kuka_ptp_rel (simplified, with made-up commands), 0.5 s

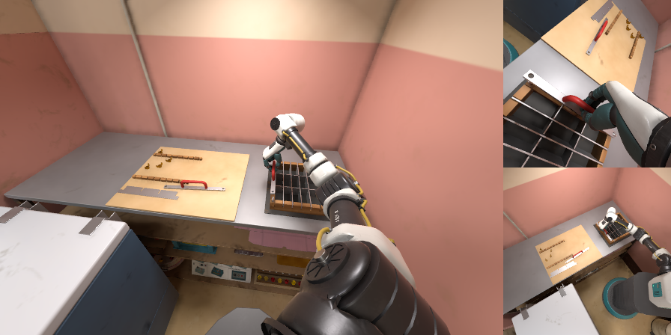R joints 28 60 74 70 -95 -48, 417 -587 113, -23 -17 -96, 76 58 -29, 0, tips 15 45 122, 23 53 124, 6 50 123, -10 43 56, -22 41 51. Torso joints 358. Base. Head -45 38. Camera 67 -68 630, 53 -56 -64, -71 -70 2

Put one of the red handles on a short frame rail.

PTP_REL {A1 2.16, A2 -2.71, A3 -0.31, A4 -5.68, A5 -3.40, A6 0.11}
SET_thumb({thumb_x -0.5, thumb_y 1.2, thumb_z 0.0})
SET_middle({middle_x 0.3, middle_y -1.2, middle_z 0.1})
